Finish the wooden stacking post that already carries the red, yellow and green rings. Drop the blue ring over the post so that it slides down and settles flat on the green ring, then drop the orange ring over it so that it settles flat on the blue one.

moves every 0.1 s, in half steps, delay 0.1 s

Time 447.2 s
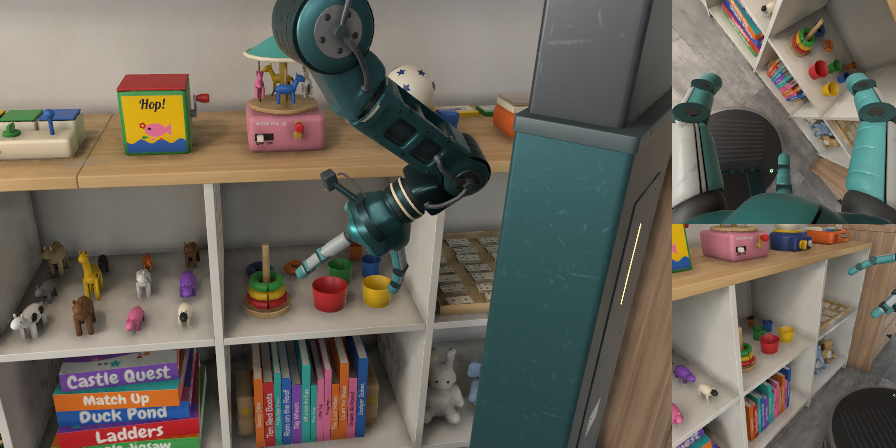C525 R511614464467576557582494556148t500416653i573542653m427542653e500524422

hold
R500502500
R500510500e500510500
R500522500e500522500
R500532500e497534499
R500540500e500540500
R500548500e503544501
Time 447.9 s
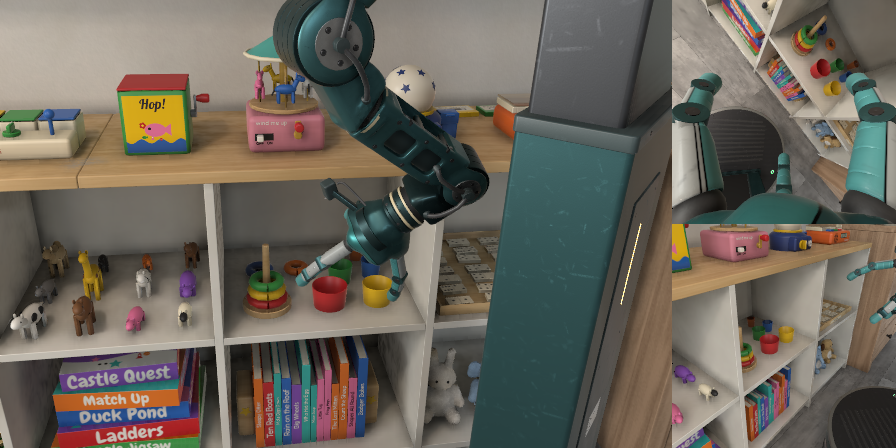C525 R511619464467576557582494556148t500416653i573542653m427542653e500530422

R500552500e508546503
R500548500e505544502
R500542500e501542502
R500542500e500542500
R500540500e499542498
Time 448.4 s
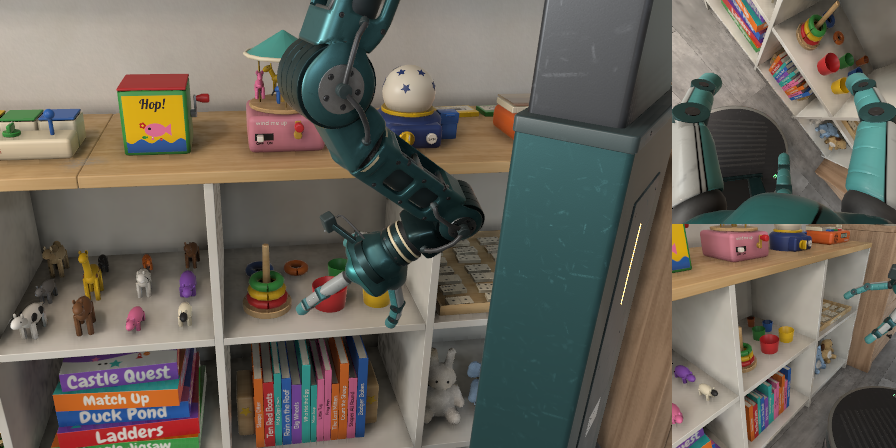C525 R511632464467576557582494556148t500416653i573542653m427542653e501542423

R500540500e499542498
R500542500e500542500
R500542500e500542500
R500542500e500542500
R500540500e498542501
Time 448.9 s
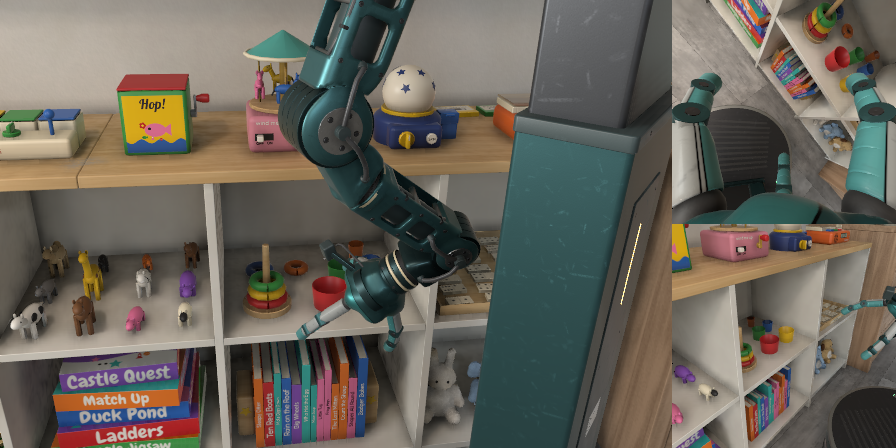C525 R511643464467576557582494556148t500416653i573542653m427542653e501553423

R500540500e498542501
R500542500e500542500
R500542500e500542500
R500544500e500542500
R500540500e500542500
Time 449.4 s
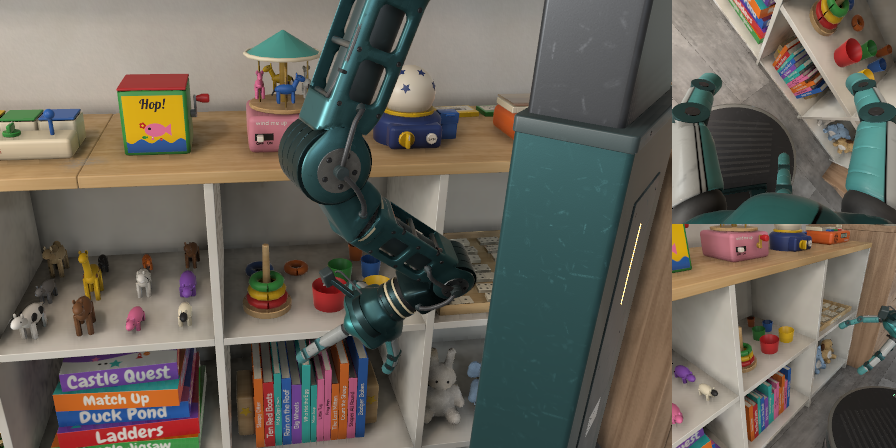C525 R511654464467576557582494556148t500416653i573542653m427542653e501565423

R500542500e500542500
R500540500e500542500
R500542500e500542500
R500538500e497540499
R500530500e492538497
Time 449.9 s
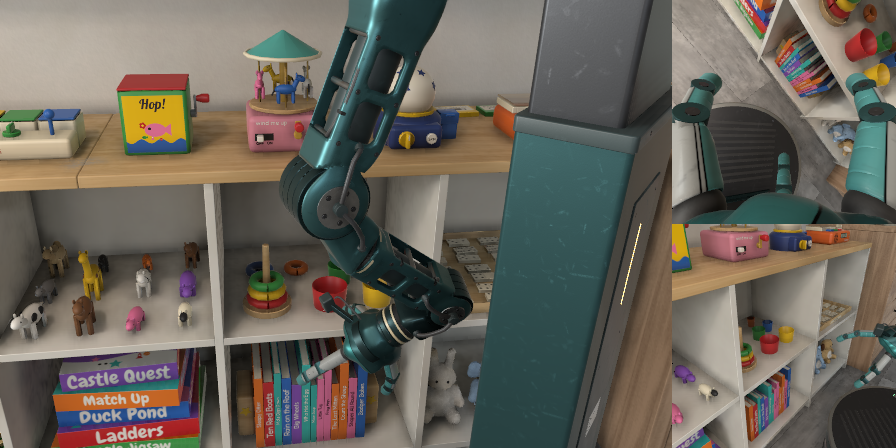C525 R511667464467576557582494556148t500416653i573542653m427542653e501576423

R500518500e492526497
hold
hold
hold
hold
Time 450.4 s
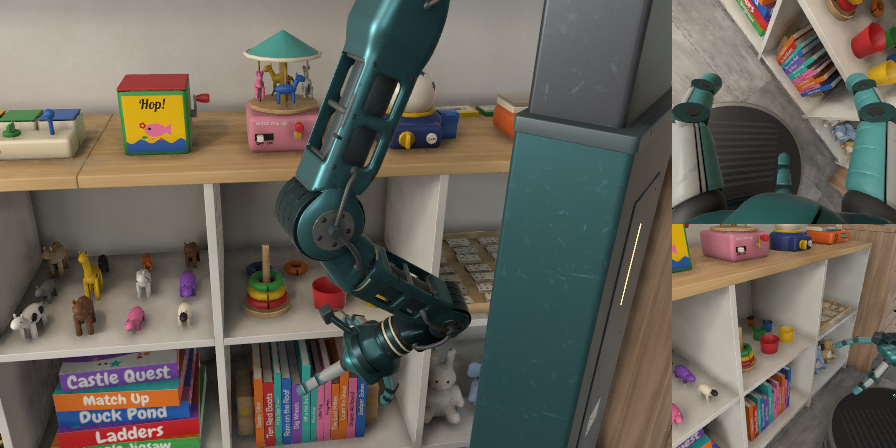C525 R511669464467576557582494556148t500416653i573542653m427542653e500579422

R499500513500506506500t500503500i498499500m502499500
R501498528499512513500t500508500i493496500m507496500
R501494545497518519500t500512500i490494500m510494500
R500492554495520524500t500510500i491495500m509495500
R499492561494522526500t500507500i491495500m509495500
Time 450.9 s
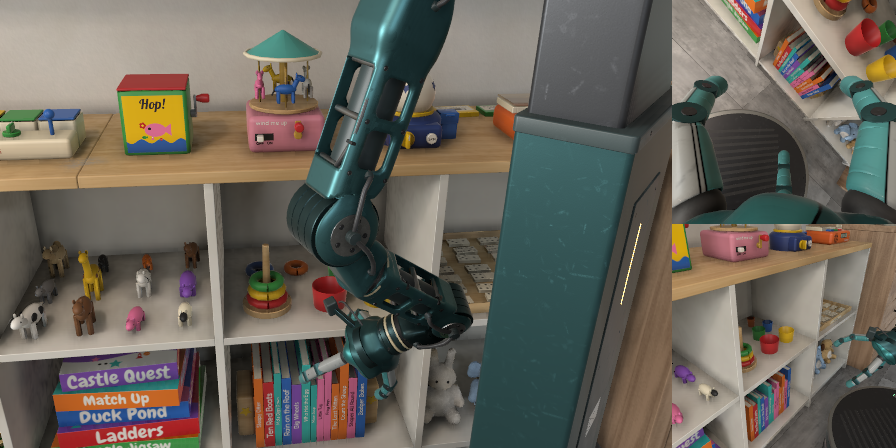C525 R511668471465573559588503548131t500426653i564537653m436537653e508581418

R496492564492522527500t500505500i491495500m509495500
R495490567490522528500t500505500i491495500m509495500
R495488567487522527500t500506500i492495500m508495500
R493488568485522526500t500507500i497498500m503498500
R493490568485522526500t500508500i497498500m503498500
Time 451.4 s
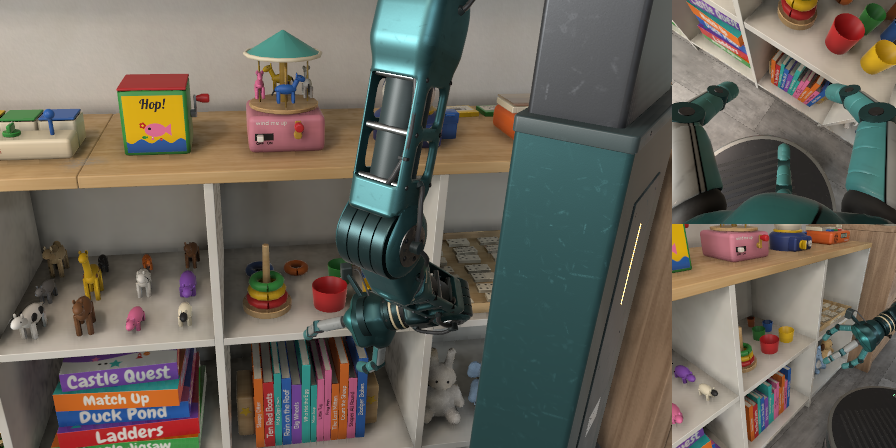C525 R510665488460570559591529528105t500436653i551530653m449530653e522585421

R491490568483522527500t500504500i490494499m510494499
R491488568482522525500t500498500i499499500m501499500
R491488567481520523500t500501500
R488488565481520523500
R487486564481520523500
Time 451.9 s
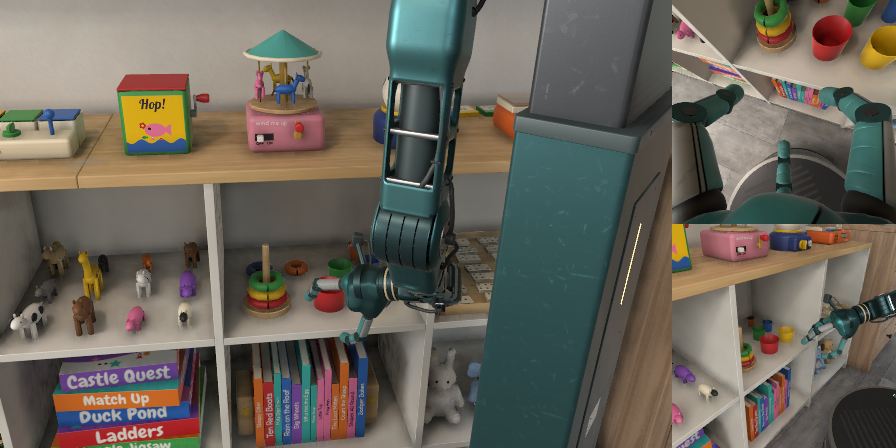C525 R507662507454570554584554501097t500442653i549528653m451528653e531586430

R487486564480522521500
R487488564479522522500
R487488564479520522500
R487486564480520521500
R486486562480522521500
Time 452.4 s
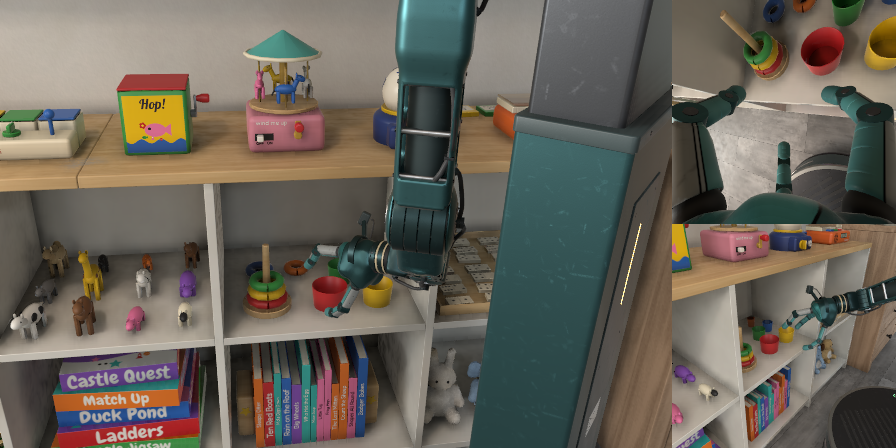C525 R504659523451571550571566477098t500442653i549528653m451528653e534586442

R487486557480522519500
R487488553481518516500
R490490543486514514500
R493492531489512511500
R495496515
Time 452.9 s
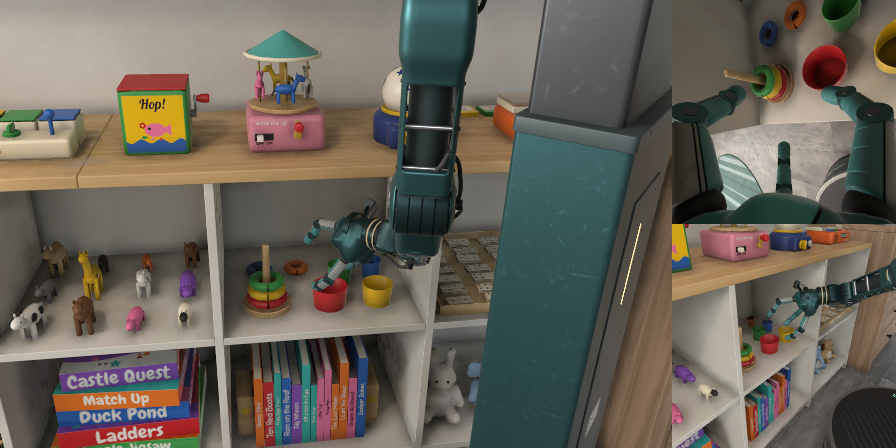C525 R501656536447571547555571455098t500442653i549528653m451528653e535585451

R498498505
hold
hold
hold
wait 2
R500498500e498510490
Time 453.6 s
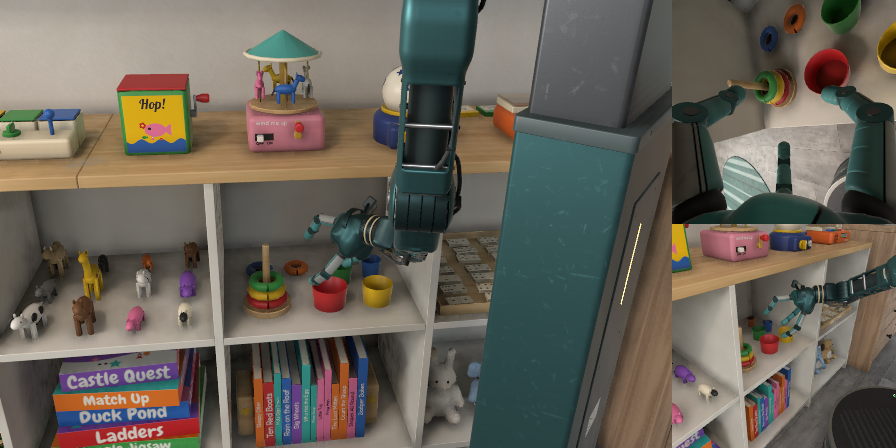C525 R500655538447571547553571453098t500442653i549528653m451528653e535585451

Re498516486
Re498518486
Re499516487
Re498520486
Re498522486
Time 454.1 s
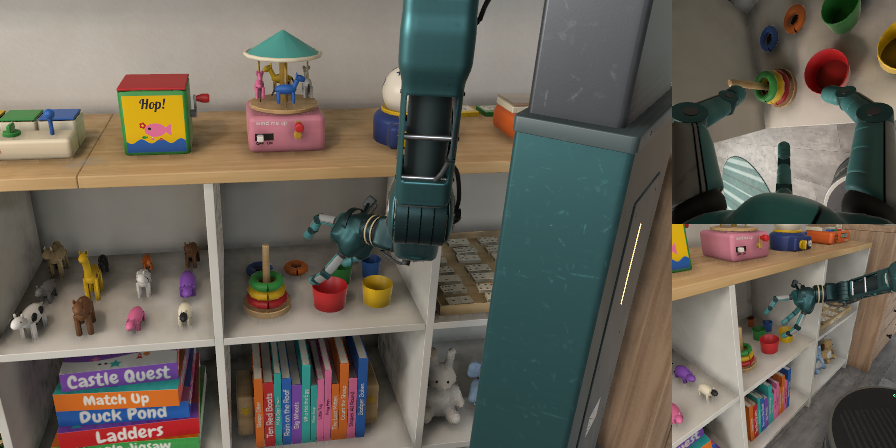C525 R500655538447571547553571453098t500442653i549528653m451528653e534590448

Re498524484
Re498526484
Re498528484
Re498530484
Re498532484
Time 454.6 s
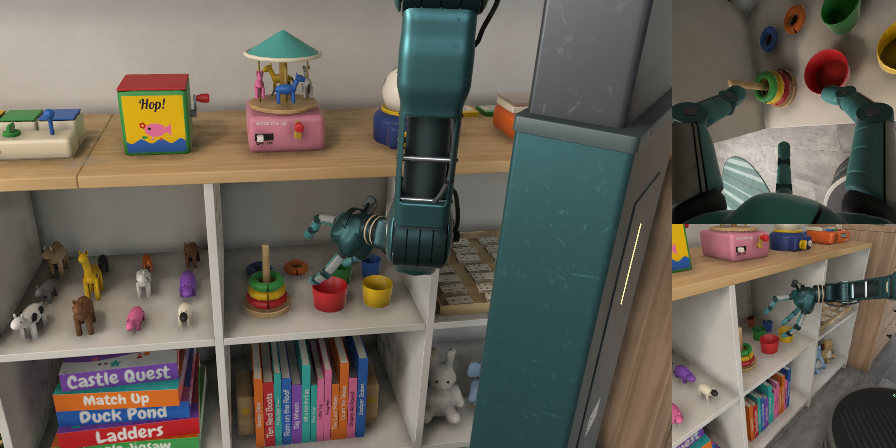C525 R500655537447571547553570453098t500442653i549528653m451528653e534597443

Re498534484
Re498536486
Re498538486
Re498538486
Re499540487
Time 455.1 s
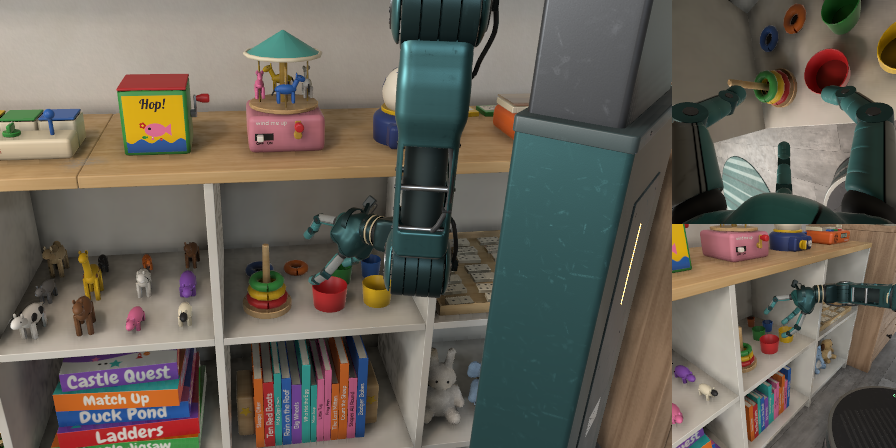C525 R500655538447571547553570453098t500442653i549528653m451528653e533607440

Re499542487
Re500544489
R500498500e499544492
Re500542494
Re500542496
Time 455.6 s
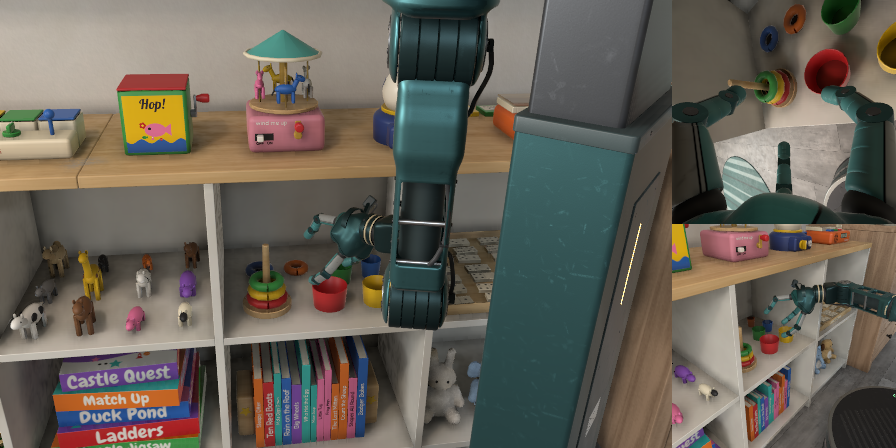C525 R500655537447571547553570453098t500442653i549528653m451528653e533618437

Re500542496
Re499542498
Re500542500
Re500542500
Re501542502
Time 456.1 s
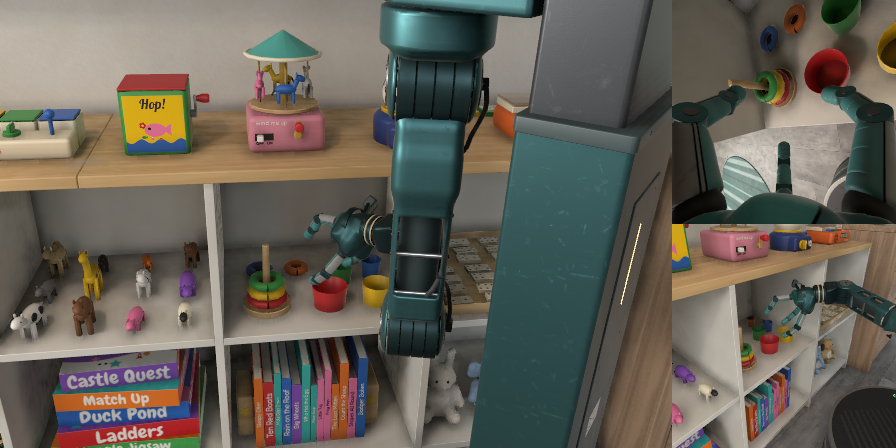C525 R500655537447571547553570453098t500442653i549528653m451528653e533629436

Re500542504
Re500542506
Re500542506
Re501542508
Re502542510
